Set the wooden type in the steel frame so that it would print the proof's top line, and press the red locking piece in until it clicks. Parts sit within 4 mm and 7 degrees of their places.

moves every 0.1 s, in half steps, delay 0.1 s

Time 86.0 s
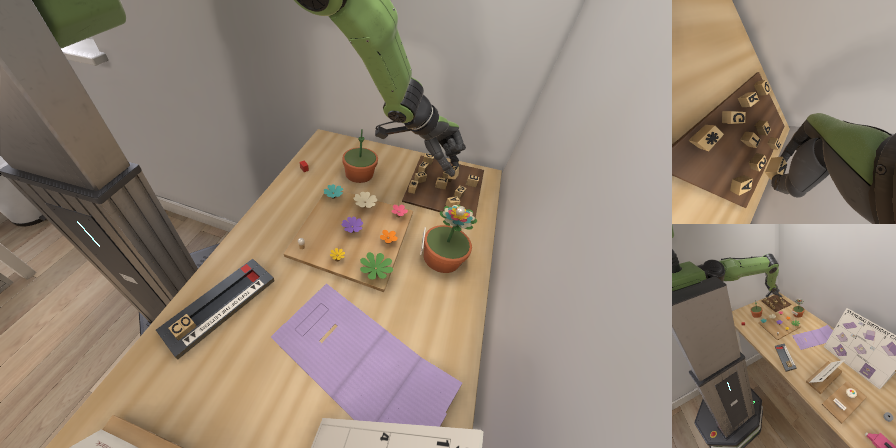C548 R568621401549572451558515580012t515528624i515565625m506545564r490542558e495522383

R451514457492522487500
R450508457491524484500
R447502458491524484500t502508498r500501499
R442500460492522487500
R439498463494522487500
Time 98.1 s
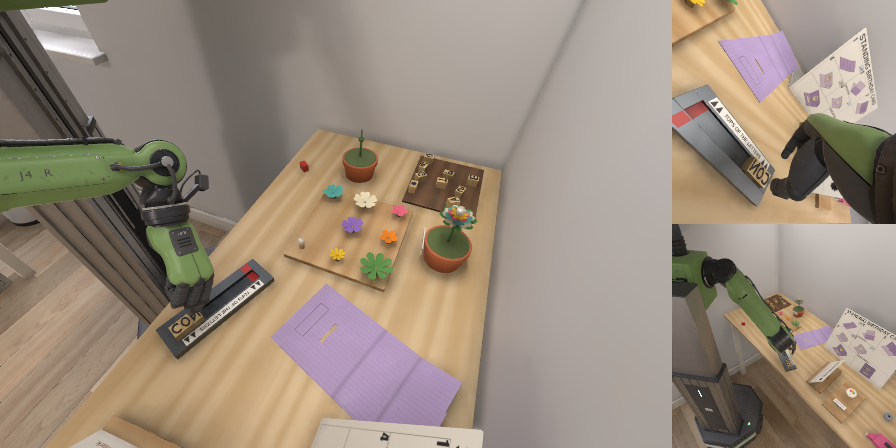C548 R435622317460588473572513432020t515523624i515571626m507544573r490540565e384542306

hold
hold
B500500503
B500500512
B500500525
R503500503 B500500538
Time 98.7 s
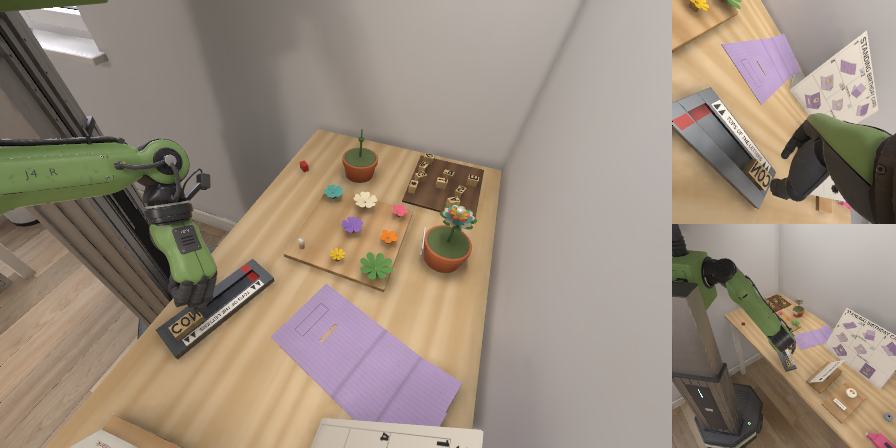C548 R438622320461588472575513435020t515523624i515571626m507544574r490540566e387542306

B500500549
B500500559
B500500566
B500500572
R502498501 B500500575
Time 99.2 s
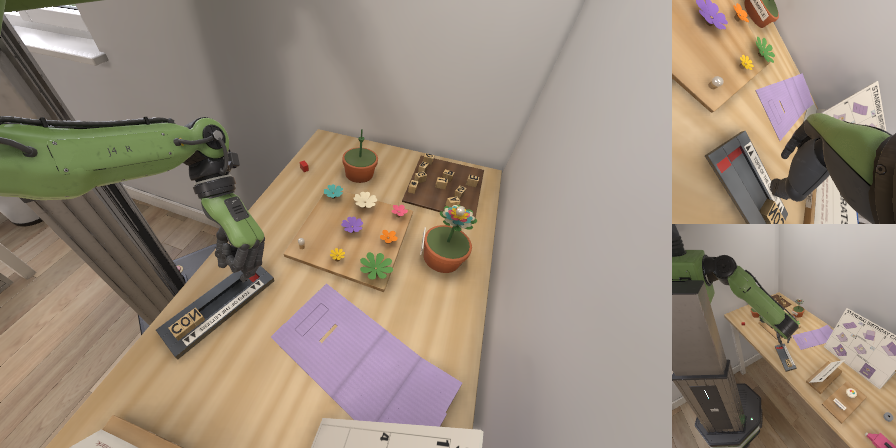C548 R457622337468588464588513453020t515523624i515571626m507544574r490540566e411542313

B500500575
B500500574
B499500570
B499500564
R498500499 B500500555
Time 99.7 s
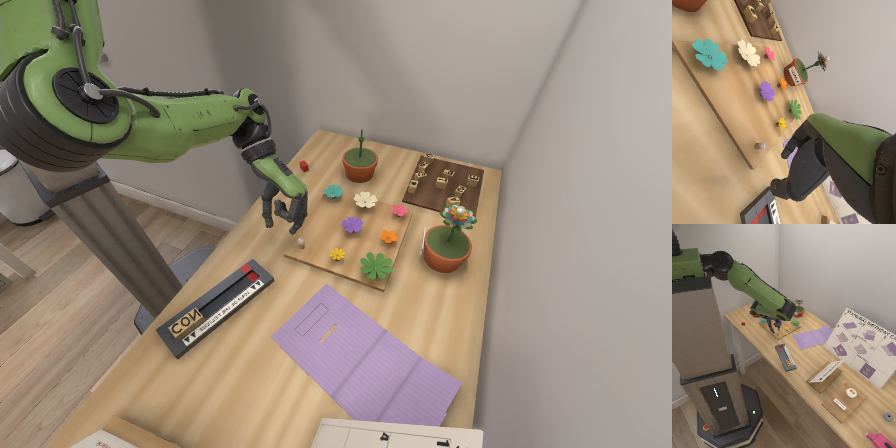C548 R473621361478588457596513476020t515523624i515571626m507544574r490540566e432542324

B500500545
B500500534
R498500499 B500500521
B500500508
R497500497
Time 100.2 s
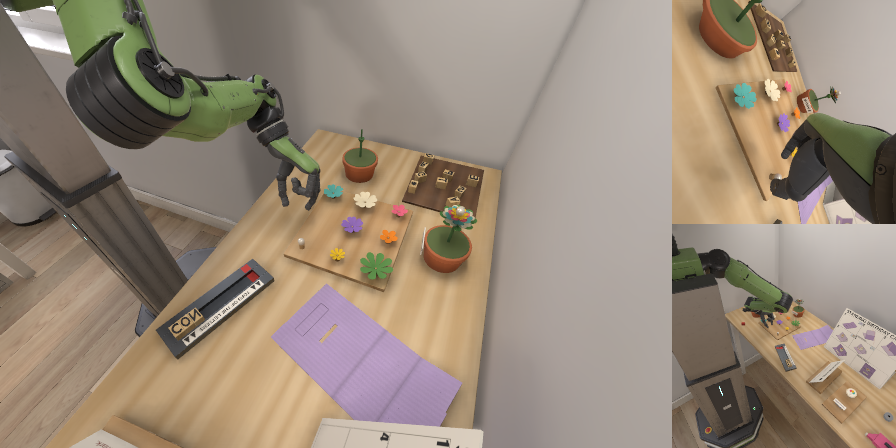C548 R478621375484588454599513489020t515523624i515571626m507544574r490540566e444542335

R499500497
hold
hold
R520504505504498495500
R542508506510496491500
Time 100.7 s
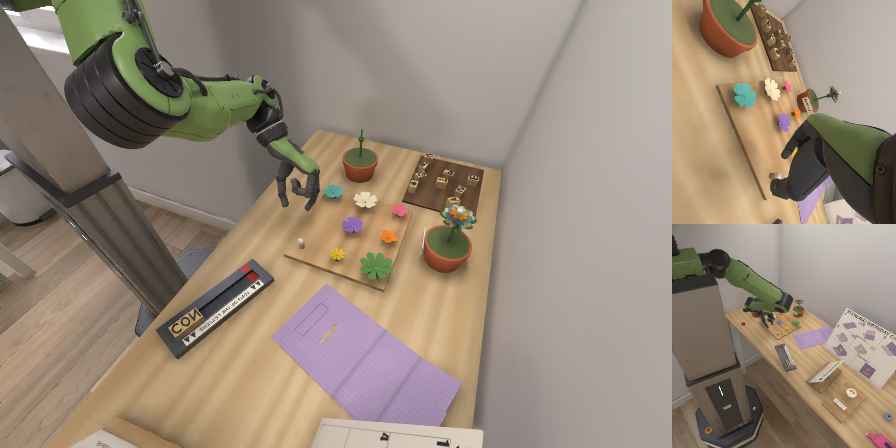C548 R480622375485588456599512490020t515523624i515571626m507544574r490540566e445542335

R561510509515492488500
R574510511519490488500
R588508516522488486500
R593502520524488485500
R596494523526488488500
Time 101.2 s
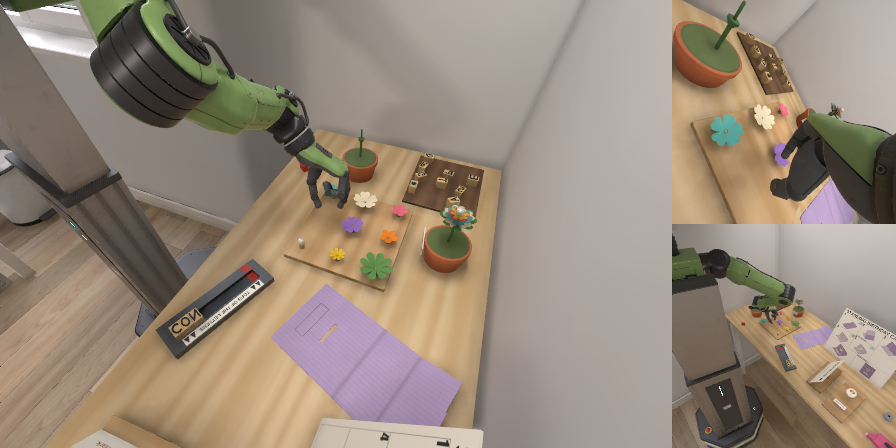C548 R501625379500596471600500500020t515522624i515571626m507544574r490540566e457534336

R594490523525486490500
R591484526526484492500
R587476529525484494500
R584472534525484496500
R581468535523484500500
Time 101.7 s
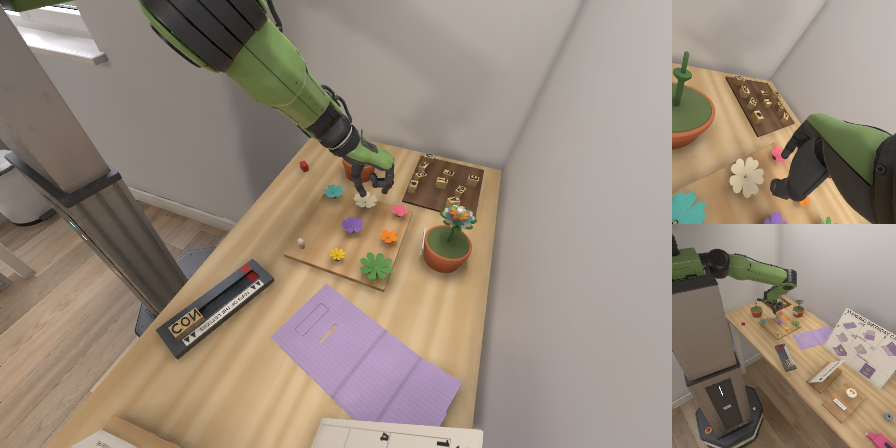C548 R525620387508600495599493513020t515522624i515571626m507544574r490540566e471521341

R574464537523484502500
R570460537522484504500
R565454538521484505500
R560450540521484507500
R553446542520484509500
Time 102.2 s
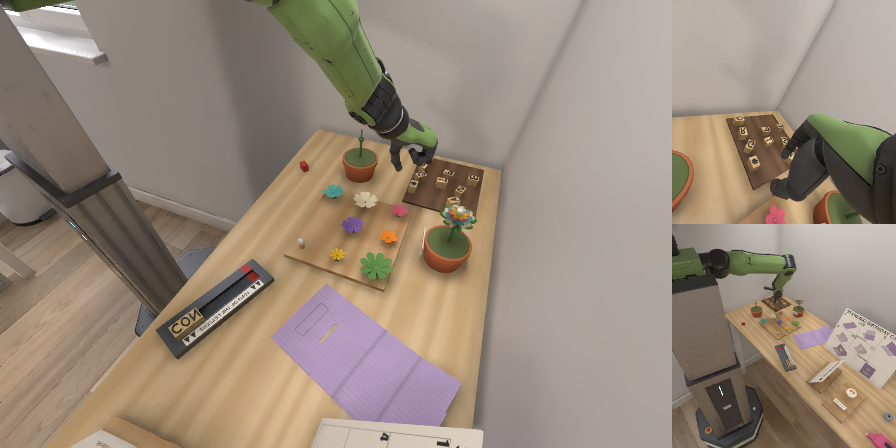C548 R544609397503599516596493527020t515522624i515571626m507544574r490540566e483509350

R547440542517484512500
R542436542514484514500
R536434542514484514500
R528436540512484515500
R522442535508486513500
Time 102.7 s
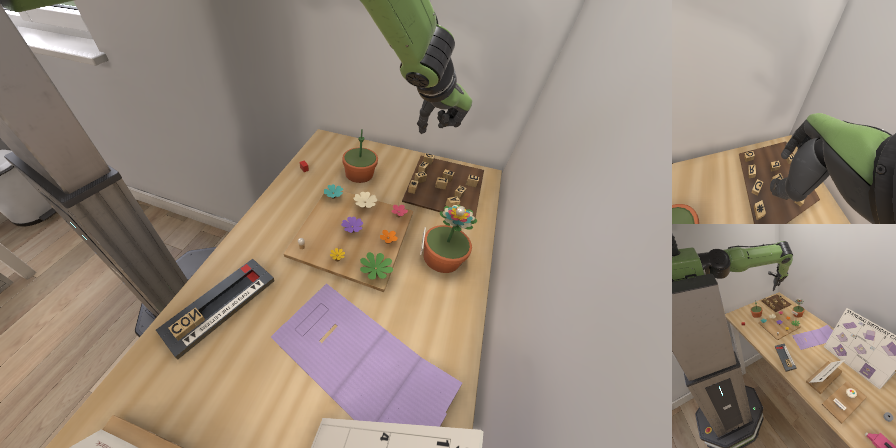C548 R554593408489595529592499539020t515522624i515571626m507544574r490540566e489499358

R513454528505490510500
R508466520504494508500
R502480511502496505500
R499490504
hold
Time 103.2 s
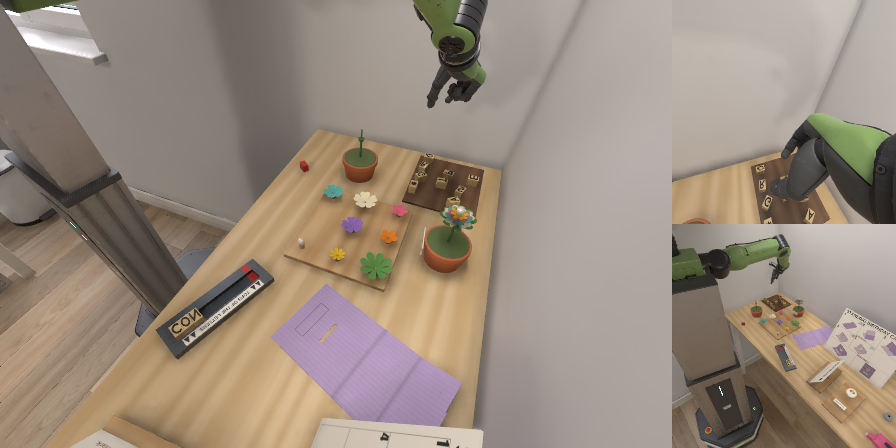C548 R556583414479593531589505546020t515522624i515571626m507544574r490540566e493493365

hold
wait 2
R500502500
R500510500e501510503
R500522500e501524503
R502534501e501534503
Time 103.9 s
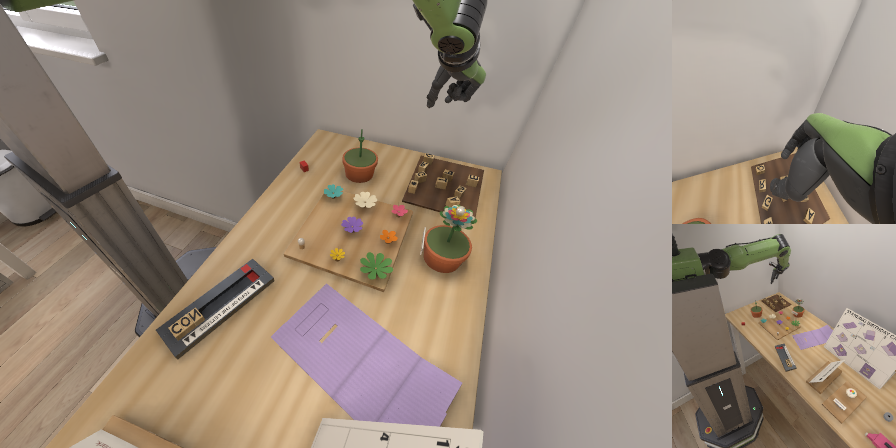C548 R556585414479593531589505546020t515522624i515571626m507544574r490540566e493495365

R502542501e501540503
R501550503e500544500
R499556502e500544500
R500554500e500544500
R502548501e500544500
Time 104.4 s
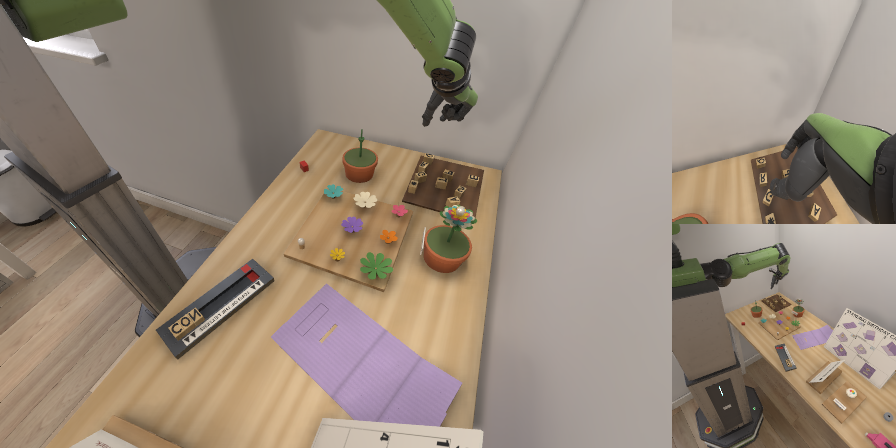C548 R556596414480593530589505545020t515522624i515571626m507544574r490540566e493505365

R504548501e500542500
R504546501e500542500
R504546501e499542502
R504548501e500542500
R503546503e500544500
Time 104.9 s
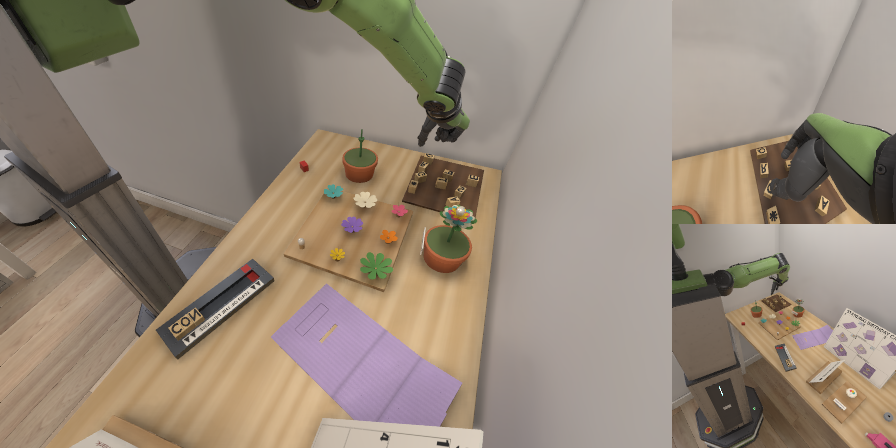C548 R556610414480593530589505545020t515522624i515571626m507544574r490540566e493520365

R503546503e500542500
R504546501e500542500
R502548501e500544500
R502548501e500544500
R502548501e500544500
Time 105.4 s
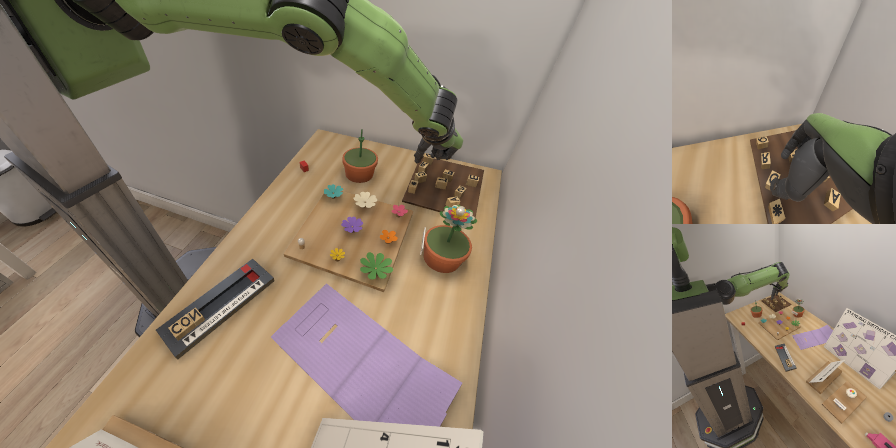C548 R556623414480593530589505545020t515522624i515571626m507544574r490540566e493533365

R504542501e501542503
R504530501e501536503
R502516501e501522503
hold
R497500501
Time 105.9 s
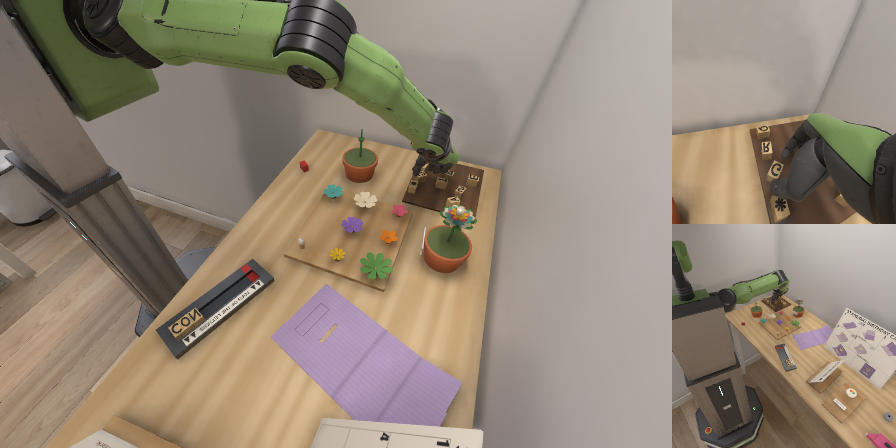C548 R557631414479593531589505546020t515522624i515571626m507544574r490540566e493540365

hold
hold
hold
R499504502499502497500
R501506504499504496500
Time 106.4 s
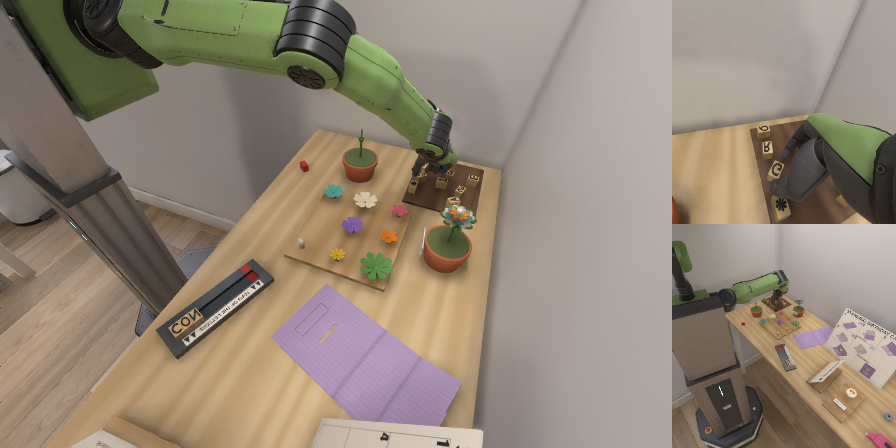C548 R556631414479593531589505545020t515522624i515571626m507544574r490540566e493540365

R500506506499504496500
R500504506499504496500
R501506504498504495500
R499510504496504494500
R497512503495504496500
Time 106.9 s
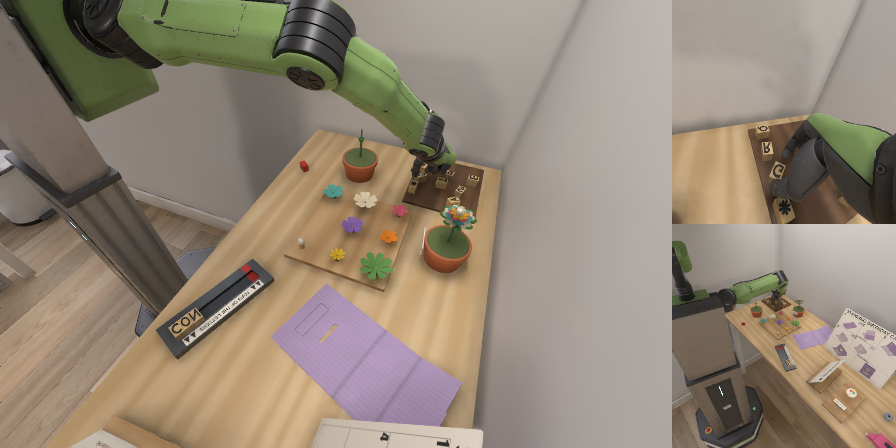C548 R557633415485594530591501542020t515522624i515571626m507544574r490540566e493540365

R497512501495504496500
R499512502493504495500
R499510502493504495500
R499506502
hold
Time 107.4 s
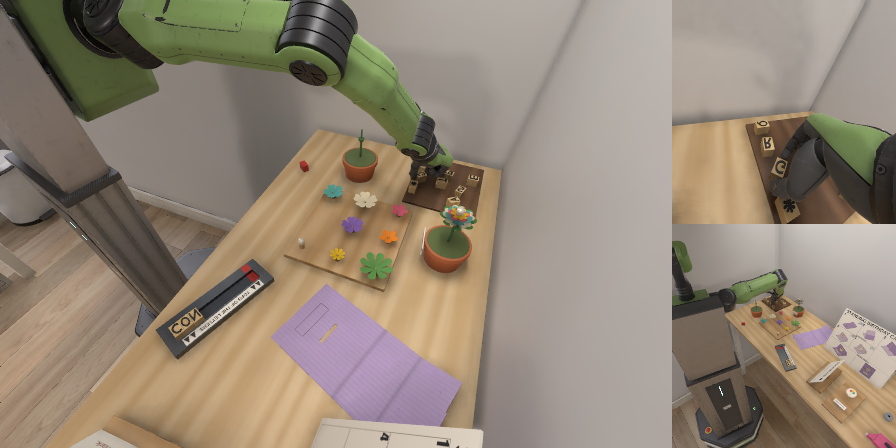C548 R556636415490596525592500538020t515522624i515571626m507544574r490540566e494540367

hold
Rt500503500i499496500
Rt500504500i499495500
Rt500504500i500494500
Rt500504500i500494500
Rt500503500i501494500
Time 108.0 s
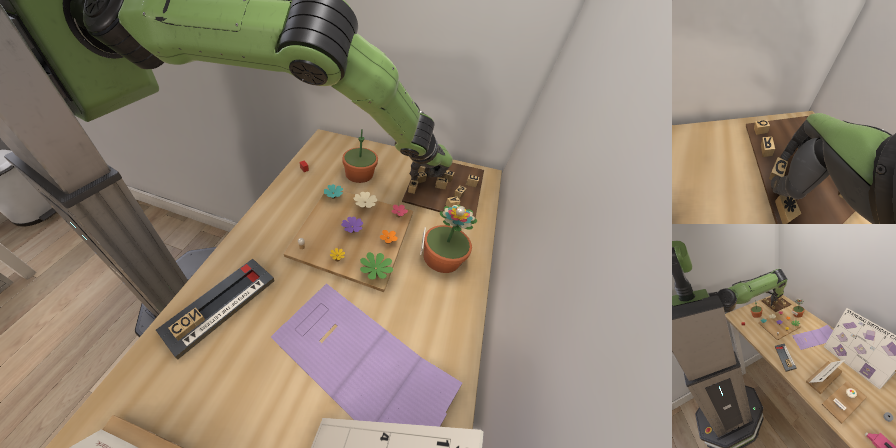C548 R556636415490596525592500538013t515526624i515566626m507544574r490540566e494540367

Rt501500500i500498499
Rt500504499i501494498m500500498r500500499
Rt501507498i501493497m500500497r500500497
Rt500508498i501493498
R500498500502500501500i501494499m500500497r500500497
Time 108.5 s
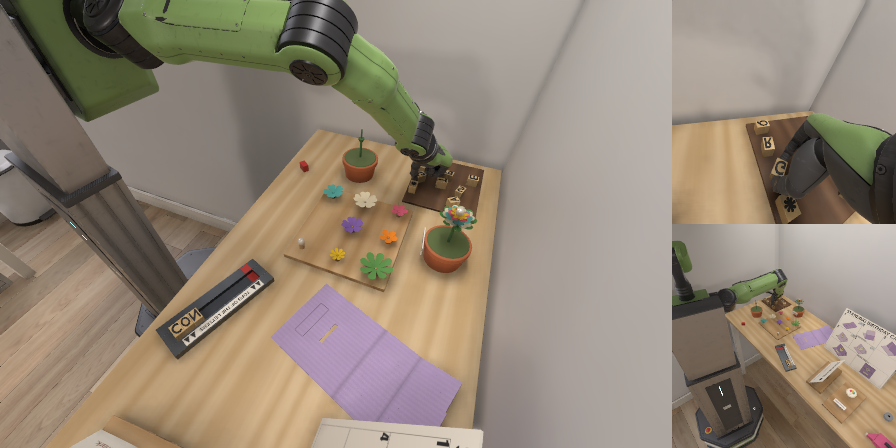C548 R557636415490596525592500538012t515527624i515563625m507544572r490540564e494540367

R500494500503498503500m500500497r500500497
R500492500505496504500m500500497
R500490500505496504500m500500497r500500497
R503490499505496504500
R503490499503496503500m500500497r500501498
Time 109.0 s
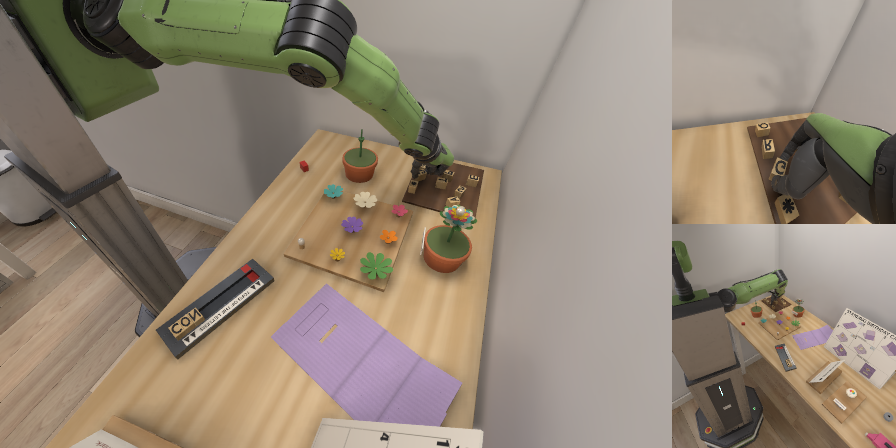C548 R557634415486595529591501541012t515527624i515564626m507544568r490540559e493540366

R500490500503496503500
R500488500503496503500
R498490499503496503500m500500499r500501499
R498490499503496503500
R500490500503498503500
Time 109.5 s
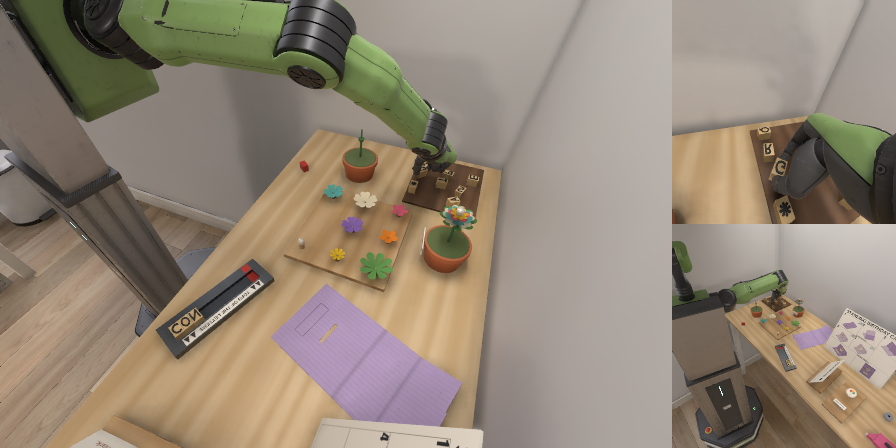C548 R557631415482593531589503545012t515527624i515564626m507544565r490542558e493540365

R500490500501498503500
R500490500501498503500
R500490500501496503500
R499488502501492503500
R500484506499488502500
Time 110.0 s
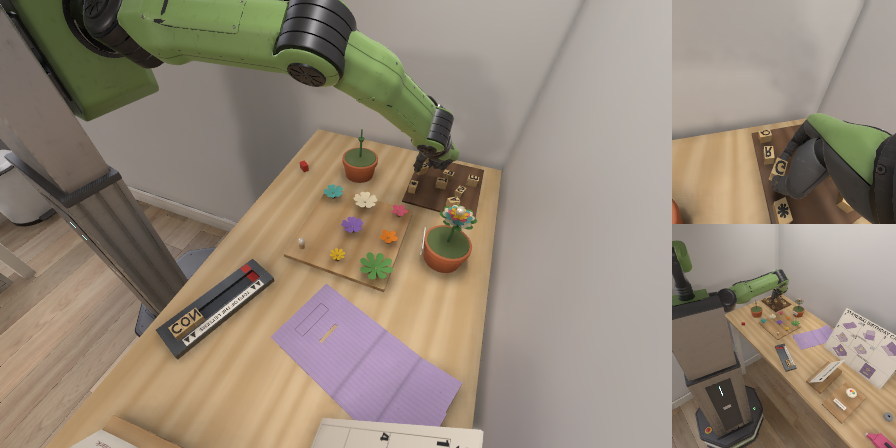C548 R557629415479592532588504547012t515527624i515564626m507544565r490542558e493540366

R499480510497484501500
R497476516496478499500
R493472519494472498500
R493468519494468498500t502506499
R493468521492466497500
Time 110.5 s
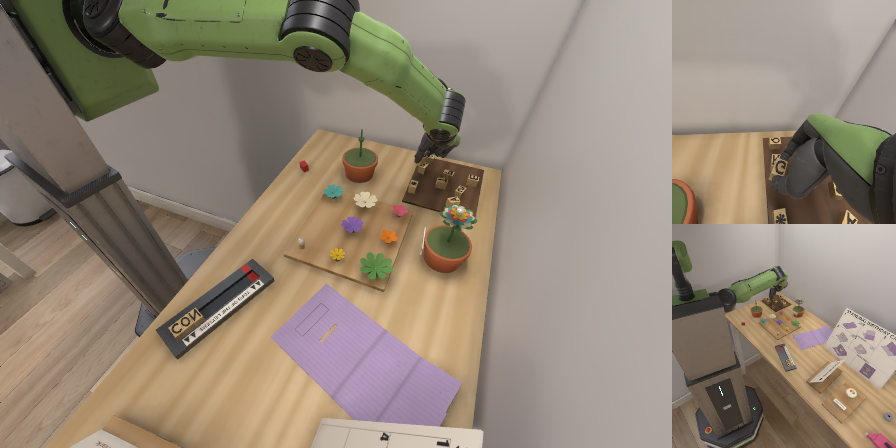C548 R555621419473594522575506566012t515527624i515564626m507544565r490542558e495535371

R490466522492466497500
R488464521492466497500
R488464521493466495500
R486464523495464496500
R486464523495464496500
